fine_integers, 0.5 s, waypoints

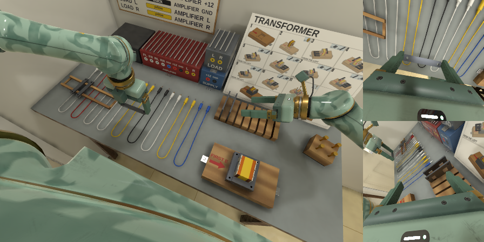R 518 -38 122, -1 89 -46, 90 -20 -40, 110. L 362 319 110, 2 2 -100, 5 -100 -2, 95. Base. Head 25 60. Camera 128 29 576, 46 22 -86, 43 -90 0
51814,-3836,12247,-17997,-11265,-6657,11000,36198,31856,10986,-31161,-760,-374,9500,0,0,0,4416,10386

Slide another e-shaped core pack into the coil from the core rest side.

55257,-2077,6966,-15168,-15268,-9668,11000,35008,18871,11505,-31372,10261,-1051,8500,0,10,2,4439,10371
